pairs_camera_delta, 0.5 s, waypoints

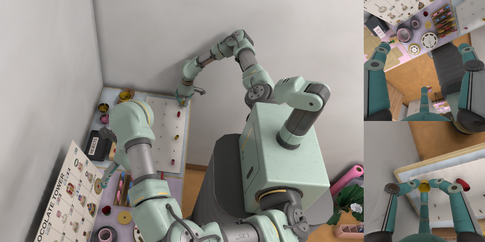R 11 -102 1683, -11 61 78, -77 44 -46, 22, tips 0 -19 147, 16 9 146, -17 10 146. L -133 142 857, -11 62 78, 4 -78 62, 142, tips 0 82 147, 71 -41 147, -71 -41 147. Base. Camera 1291, 11 -61 -78

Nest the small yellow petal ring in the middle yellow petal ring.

R: position x=-3 y=-19 z=-29 rotation rx=+0.0 ry=-0.4 rz=-0.7 grip=-15 thumb thumb_x=+0 thumb_y=+3 thumb_z=-1 index index_x=-5 index_y=-3 index_z=-2 middle middle_x=+5 middle_y=-3 middle_z=-2 | L: position x=+0 y=+0 z=+0 | base forward=+0 left=+0 turn_left=+0.0
